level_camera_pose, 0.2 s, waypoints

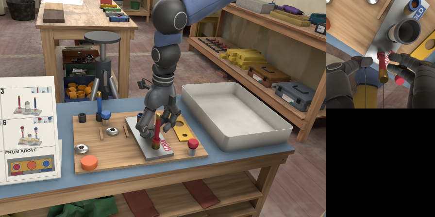R 26 493 710, -2 100 4, 64 -2 76, 35, tips 0 -30 159, 15 28 160, -15 27 160. Camera 582, 5 50 87, 100 -9 0
R506623427498600504564498576035t500500500i500500500m500500500

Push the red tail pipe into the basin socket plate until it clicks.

R506630428497600505565498576037t500500499i500501500
